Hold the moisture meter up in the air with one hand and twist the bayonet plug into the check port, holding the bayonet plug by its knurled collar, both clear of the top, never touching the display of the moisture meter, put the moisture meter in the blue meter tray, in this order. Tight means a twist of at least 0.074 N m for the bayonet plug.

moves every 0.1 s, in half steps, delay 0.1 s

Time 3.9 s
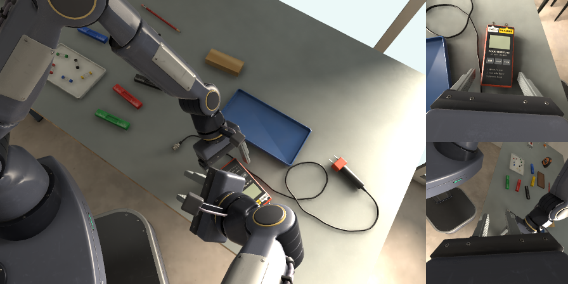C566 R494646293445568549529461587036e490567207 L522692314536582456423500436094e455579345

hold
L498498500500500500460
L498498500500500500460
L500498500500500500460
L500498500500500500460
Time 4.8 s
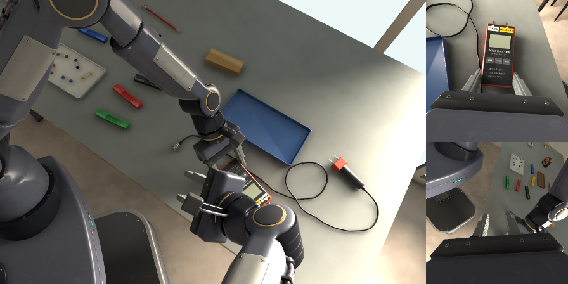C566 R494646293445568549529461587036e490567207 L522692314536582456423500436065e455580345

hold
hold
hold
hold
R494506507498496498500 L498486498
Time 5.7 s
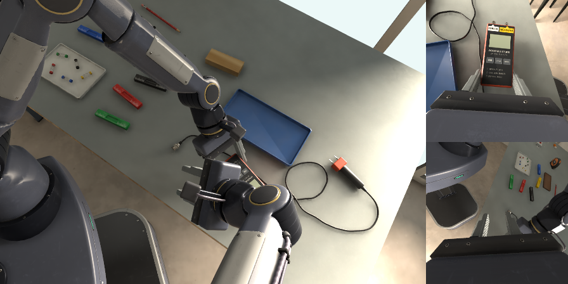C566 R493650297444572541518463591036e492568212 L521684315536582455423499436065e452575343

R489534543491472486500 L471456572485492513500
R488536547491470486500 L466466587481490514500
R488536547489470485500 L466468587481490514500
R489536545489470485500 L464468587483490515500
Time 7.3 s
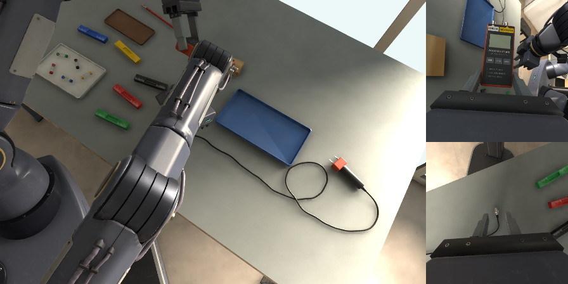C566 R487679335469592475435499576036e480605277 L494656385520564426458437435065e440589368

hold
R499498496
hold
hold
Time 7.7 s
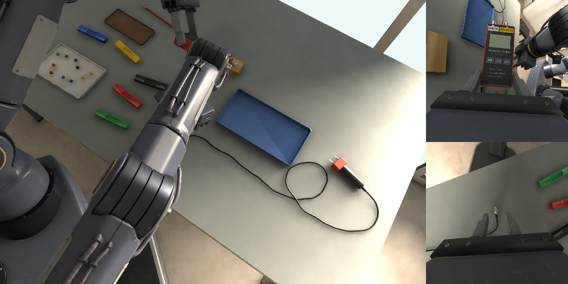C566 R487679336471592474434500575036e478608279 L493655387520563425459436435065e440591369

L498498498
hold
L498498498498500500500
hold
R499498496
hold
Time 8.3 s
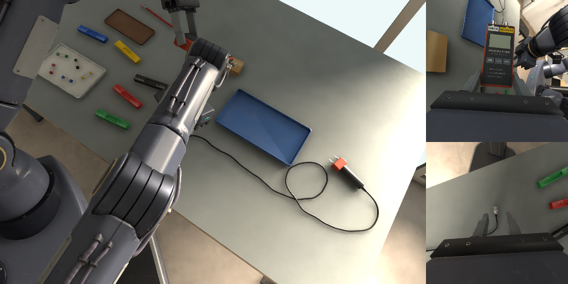C566 R487679336470592474434500575036e478608279 L493655387519563424459435436065e440592369

hold
hold
R497512493500498500500 L498496498
R496526489500496500500
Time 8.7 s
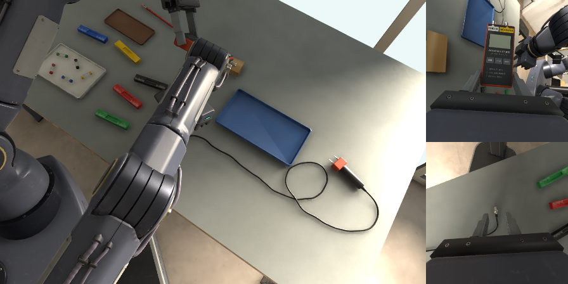C566 R487680336471592474434500575036e478607278 L493655387520563424459435436065e440592369

R493542486500494500500
R491552484500494500500
R495548487502494500500
R498538491
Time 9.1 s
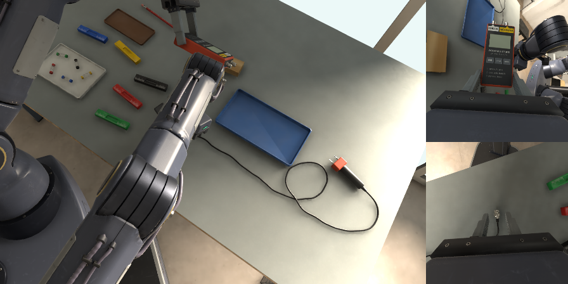C566 R485690333471592473431500572036e479609278 L493655387520563425459435436065e440592369

R497524495
R496516497
hold
R498508498500500500464
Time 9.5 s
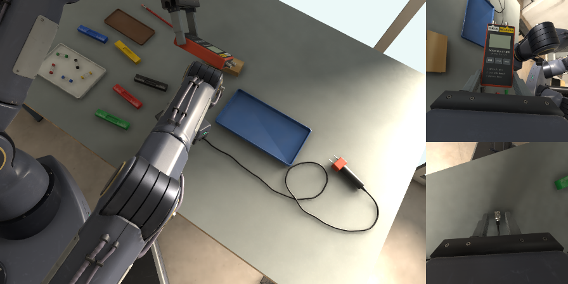C566 R485694333472592473430500572036e480611279 L493655387520563425459435436065e440592369

hold
hold
hold
hold
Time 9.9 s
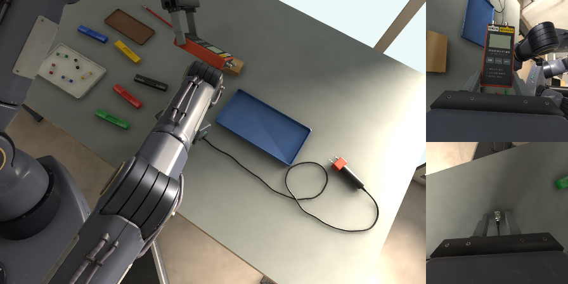C566 R485694333472592472430500572031e479612279 L493655387520563425459435436065e440592369

hold
hold
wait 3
R497494495
R497478495
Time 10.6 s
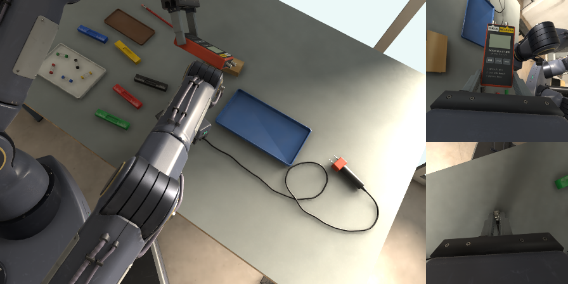C566 R485694333472592473430500572013e480612279 L493655387520563425459435436065e440592369

R501452494500504500500
R507436487496510499500
R522438474492526498500
R532454462488538500500
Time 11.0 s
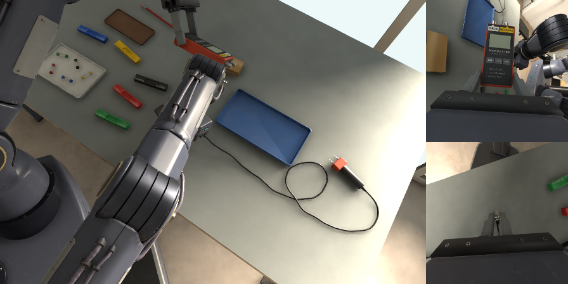C566 R486685332471592473433501574013e480606277 L493655387520563424459435436065e440592369

R540464455485544501500
R540468453486546499500 L499498494
R538468455486546499500 L497496475
R539468457486546499500 L492496451
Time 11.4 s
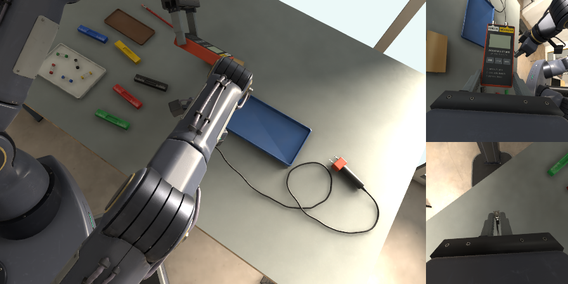C566 R494677323463589474459509591013e486600270 L493655387519563424459435436065e440592369

R539470457486544499500 L489496424
R539468457486544499500 L485496403
R537468457486544499500 L485496395
R539468457486546499500 L485496393
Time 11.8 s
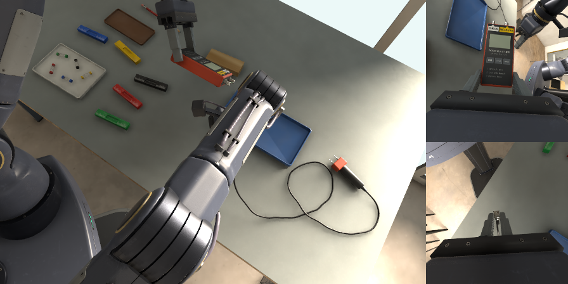C566 R503670314455587479493520598013e491595262 L491655371520563425459435436065e437579362

R539470457486544499500e524492462 L485496395500502500500
R539470457486544499500e524492462 L485496395
R539470459488544500500e517488467 L485496393
R536472463488540500500 L485496395500500500500
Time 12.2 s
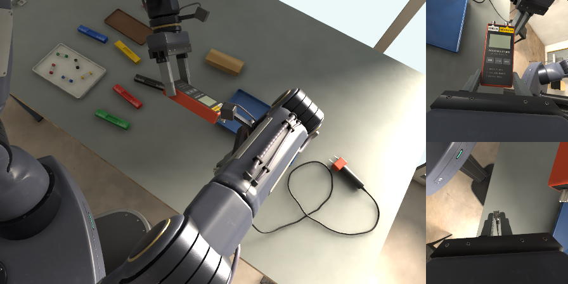C566 R513663305450585486527531591013e496592253 L488655348519563425459436436065e431567353

R531478470490534500500 L483496392
R521484478492524500500 L486496401
R511492486496512499500 L488496418
L492496441
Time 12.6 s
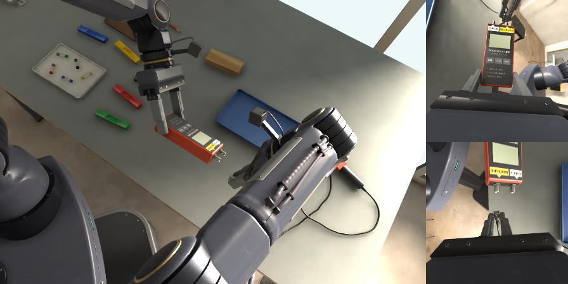C566 R520659299447584493549537579013e498590248 L485655325519563425459436435065e426560346

R498498498 L494496468
L498498491500500500500
L498498498
hold
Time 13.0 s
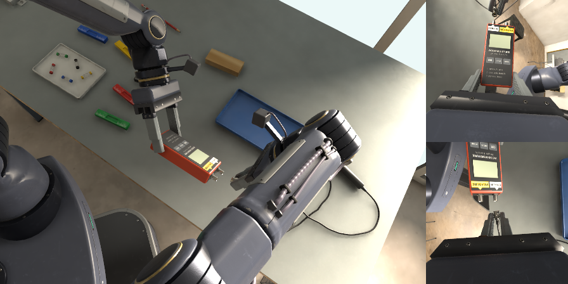C566 R520658298447585493550537578013e498589248 L484655317519563425459436435065e424559344

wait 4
L500498498
hold
hold
hold
R493498503
R486498507
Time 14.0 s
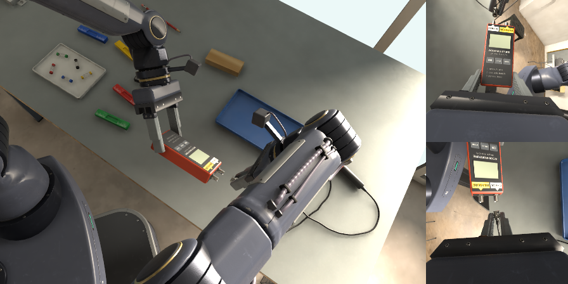C566 R520658298447585493550537578013e498589248 L485655317519564425459436435065e424559344

R482498509
R482498509
R486498507
R489498504
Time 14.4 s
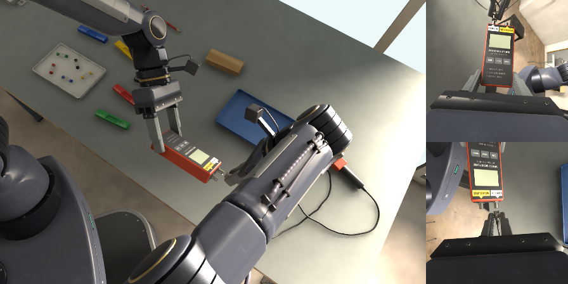C566 R517658301447585493550537578013e496588249 L485655317519564425459436435065e424559344

R491498502
R491498502
R491498502
R489498504
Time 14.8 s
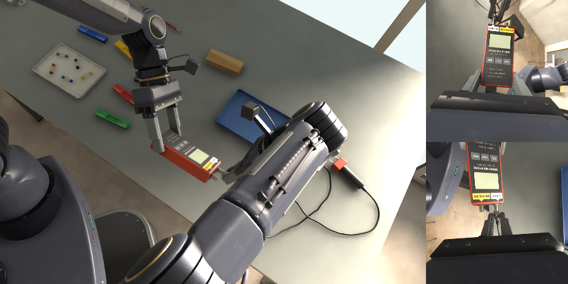C566 R516658301448585493550537578013e496587249 L484655317519564425459436435065e424559344

hold
hold
hold
R496498499
R501498496
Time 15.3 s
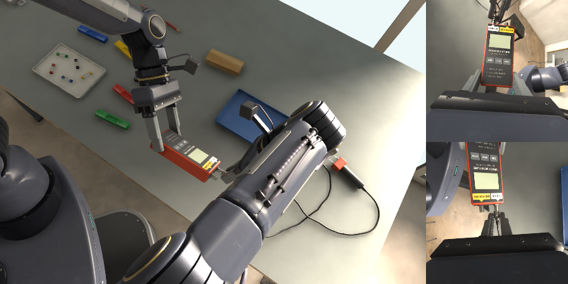C566 R515658302448585493550537578013e495587249 L484655318518564425460436435065e424559344

R506498493
R507498493
hold
hold
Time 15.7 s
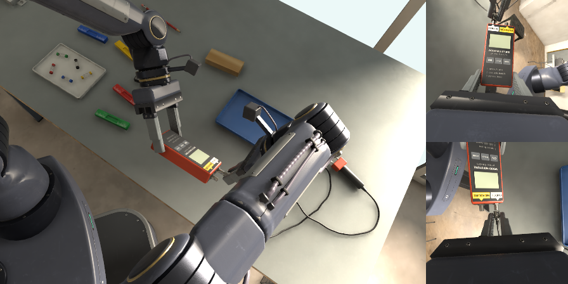C566 R517658301447585494550537578013e496588249 L485655317519564425459436435065e424559344

R496498499
R494498501
R491498502
R491498502
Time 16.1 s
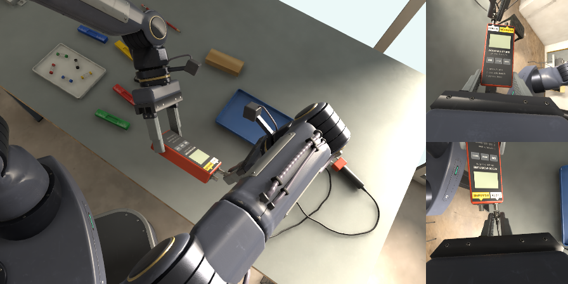C566 R516658301447585493550537578013e496588249 L485655317519564425459436435065e424559344

R491498502
R489498504
hold
hold
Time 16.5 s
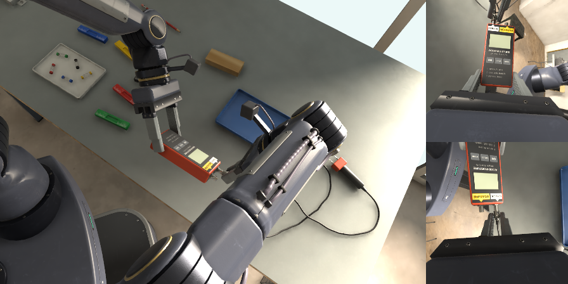C566 R516658302448585493550537578013e495587249 L484655318518564425459436435065e424559344

hold
R496498499
R501498496
R506498493
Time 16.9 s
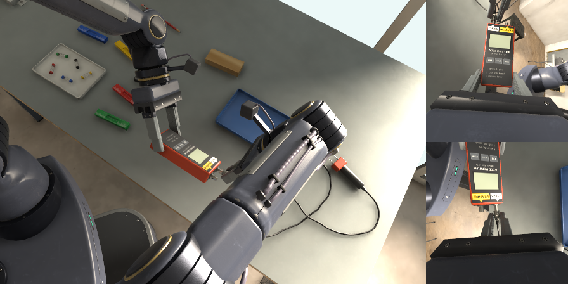C566 R516658302448585493550537578013e496587249 L484655317518564425459436435065e424559344

R508500491500500500500
hold
hold
R494500499
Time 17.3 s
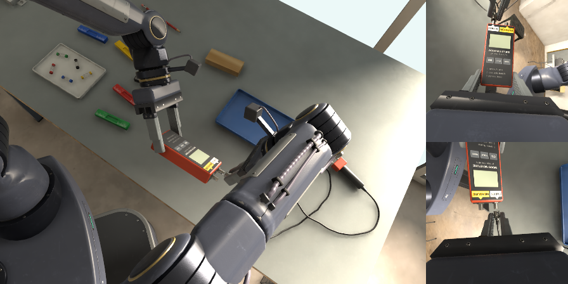C566 R517658301447585493550537578013e496588249 L485655317519564425459436435065e424559344

R491498502
R491498504
R491498502
R491498502
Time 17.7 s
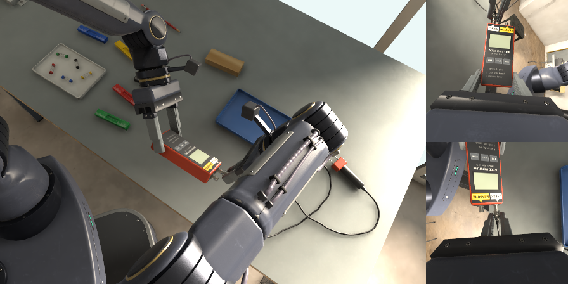C566 R516659302447585493550537578013e496588249 L485655317519564425459436435065e424559344

R491498502
hold
hold
hold
R494498501514500493500
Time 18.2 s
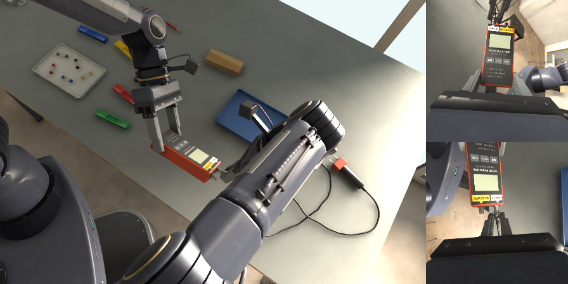C566 R515659302448585493550537578013e495587249 L484655317519564425460436435065e424559344

R491498502528500483500
R491496502537500479500
R493498503542498476500
R493498503542498474500
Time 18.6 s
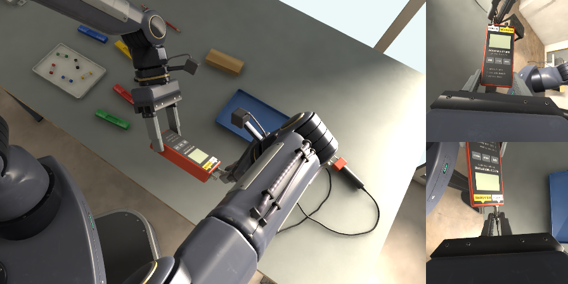C566 R515659302457590508554518583013e493578241 L484655318518564425459435435065e424559344

R493498503544498474500
R493496503544498474500
R493496503544498472500
R493496503544498472500
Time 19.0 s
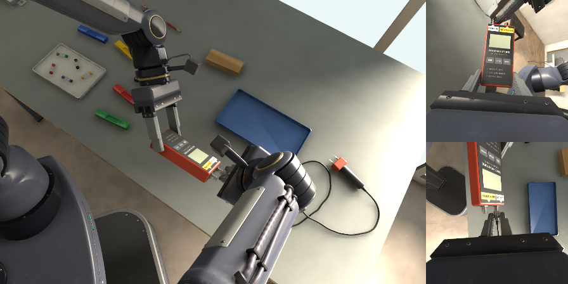C566 R515659303476590537553481583013e489568225 L484655318518564425459435435065e424559344

R493496503544498474500
R493498503544498474500
R493498503542498474500
R491498502537498477500 L503496495498500498500
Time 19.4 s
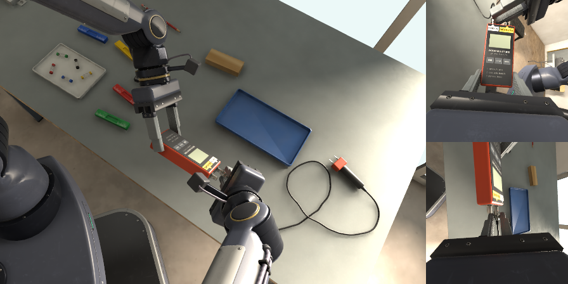C566 R515659303494576565545444570013e490567209 L484655318518564425459436435065e424559344

R491498502533498480500
R491496502528498483500
R491496502521496486500
R493496503512496492500
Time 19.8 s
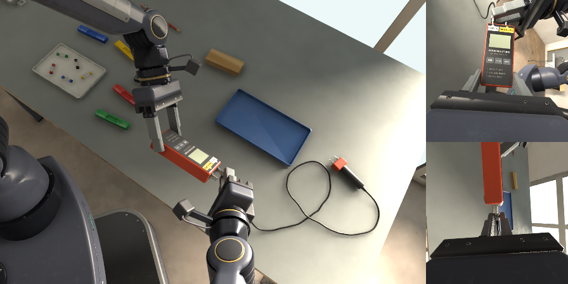C566 R515658303505558581534423553013e500580192 L484655318517564425459435435065e425559344

R496498501505498497500
L498498498
hold
hold
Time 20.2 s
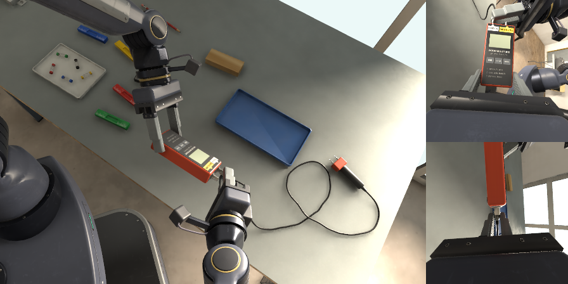C566 R515658303506553584531419549013e502585188 L484655317518564425459436435065e425559344

R496500499493500505500 L498498498503500496500
R494500499485500511500 L499498496505500495500
R494500501479498514500 L498498498507500493500
R496500501474498517500 L500498498510500492500
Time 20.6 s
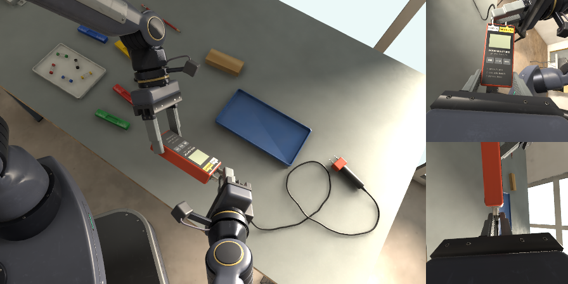C566 R515658303503560580535424555013e499580192 L484655317520566427458438433065e424558343

R496498499474500517500 L500498498510500492500
R496498499474500517500 L500498498510502492500
R496498499472500517500 L500500498510500492500
R496498499472500517500 L498500498510500492500
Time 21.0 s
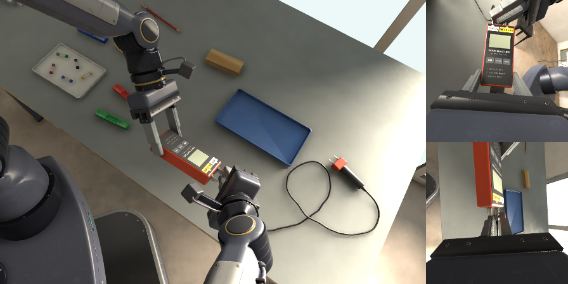C566 R515658303494574567544442569013e491568206 L484656317523570433455447428065e420556342

R496498499474500517500 L498500498512502492500
R496500499474500519500 L500500498512500492500
R496498499472502519500 L500500498512500492500
R496498499472500517500 L498500498510500492500
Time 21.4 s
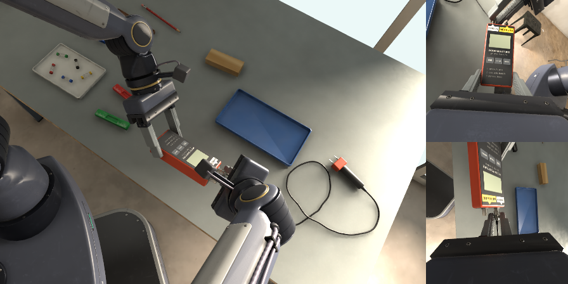C566 R515658303483585550550464579013e487565218 L484656317528574439452456424065e417555340

R496498499472500517500 L498500498510500492500
R496500497474500517500 L498500498509500494500
R496498497474500517500 L500500498512500492500
R496498497472502519500 L500500498512500492500
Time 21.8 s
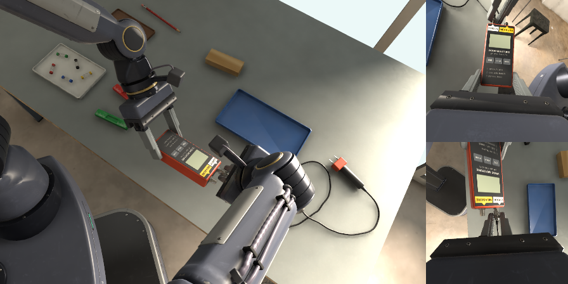C566 R515658303472591531553487584013e488568228 L484656317532578446450465421065e413553338

R496498499472502517500 L498500498510500492500
R496498499474500517500 L498500498510500492500
R496498499474500517500 L498500498510500492500
R496498497474500517500 L500500498509500494500
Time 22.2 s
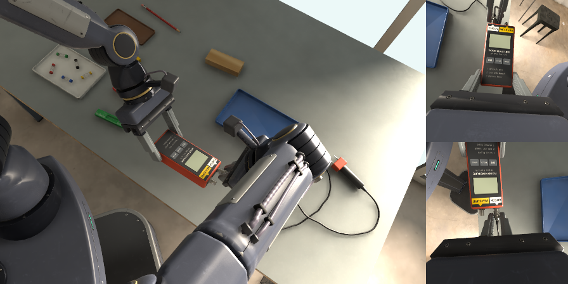C566 R514658303460591513553512584013e490574239 L484657317536580453449475418065e410552337

R496498499476500516500 L498500498509500494500
R496498497481502512500 L498500498507500495500
R501498494488500508500
R506498493493500505500
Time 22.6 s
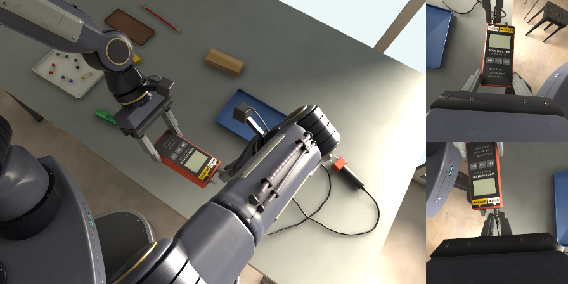C566 R514658302451587499551530580013e493582247 L484657316539581457448481417065e408552336

L498498498502500498500
hold
hold
hold
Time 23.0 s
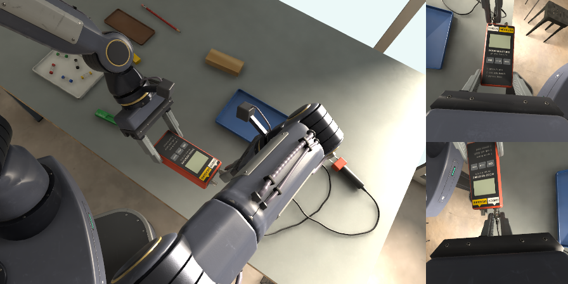C566 R515658302450586497551532580013e493584249 L484657316540582458448482417065e408552336

R503500495498500500513
hold
hold
hold
hold
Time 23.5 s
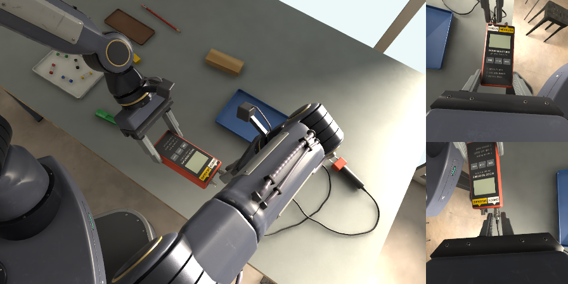C566 R515658302450586497551533580024e494584249 L484657316539582458448482417065e408552336

hold
R500496498
R509486496
R520474492502500500500
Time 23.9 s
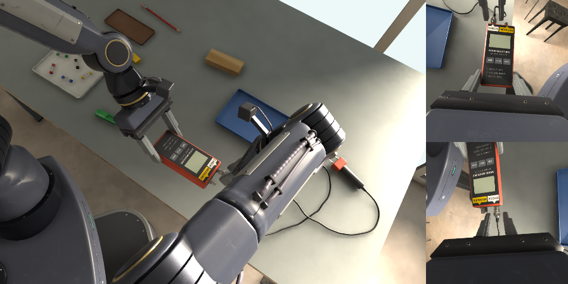C566 R516658302450586496551533580026e494584249 L484657316539582458448482417065e408552336

R530458482506502499500
R531444470513506498500 L502498500
R508450453523510497500 L513506509
R479466441529514496500 L523514519500500498500
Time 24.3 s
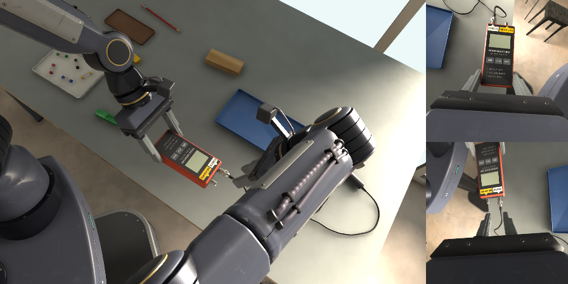C566 R522648297450587504554527580026e495582244 L485658317539582458448482417065e408552336

R472474445527514495500e476434397 L540524533503500496500
R476480458523510497500e480456418 L559536549505500495500
R488490477513506498500 L570542559505502495500
R495496493504502501500 L569542561506502493500
